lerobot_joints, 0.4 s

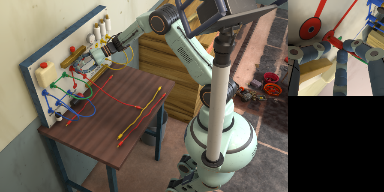R joints 12 38 92 -83 -61 -55, 664 74 1070, 58 76 -31, -82 55 -17, 18, tips 0 -18 146, 17 11 150, 0 12 149. Torso joints 289. Base. Camera -132 911 1948, 32 -64 -70, -89 -45 1
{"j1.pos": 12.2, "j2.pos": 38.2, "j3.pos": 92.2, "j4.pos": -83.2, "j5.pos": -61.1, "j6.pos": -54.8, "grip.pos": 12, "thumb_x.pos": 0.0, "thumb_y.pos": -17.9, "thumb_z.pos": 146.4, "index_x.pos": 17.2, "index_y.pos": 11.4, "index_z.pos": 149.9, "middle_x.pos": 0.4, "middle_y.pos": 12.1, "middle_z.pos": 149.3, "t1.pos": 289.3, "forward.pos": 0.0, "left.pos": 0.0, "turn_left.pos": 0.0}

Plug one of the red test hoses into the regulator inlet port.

{"j1.pos": 11.8, "j2.pos": 39.5, "j3.pos": 89.9, "j4.pos": -83.1, "j5.pos": -60.4, "j6.pos": -53.8, "grip.pos": 4, "thumb_x.pos": 0.0, "thumb_y.pos": -17.8, "thumb_z.pos": 146.4, "index_x.pos": 7.6, "index_y.pos": 5.0, "index_z.pos": 146.6, "middle_x.pos": 7.1, "middle_y.pos": 2.9, "middle_z.pos": 144.6, "t1.pos": 289.4, "forward.pos": 0.2, "left.pos": 0.0, "turn_left.pos": 0.0}
